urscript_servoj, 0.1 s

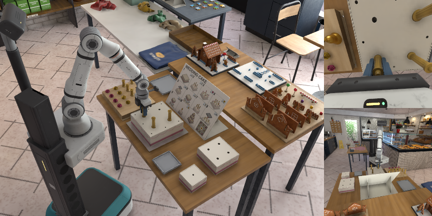R joints 40 17 131 -1 32 -17, 353 -250 120, 0 -1 -100, -39 -92 1, 23. Torso joints 495. Base. Camera -712 -1073 1330, 63 41 -66, 55 -84 1
servoj([0.7034, 0.2895, 2.2791, -0.0143, 0.5629, -0.2921])
rq_move(202)
set_torso([0.495])
set_base([0.000, 0.000, 0.0000])

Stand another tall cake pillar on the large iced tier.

servoj([0.7048, 0.2933, 2.2733, -0.0095, 0.5735, -0.2976])
rq_move(167)
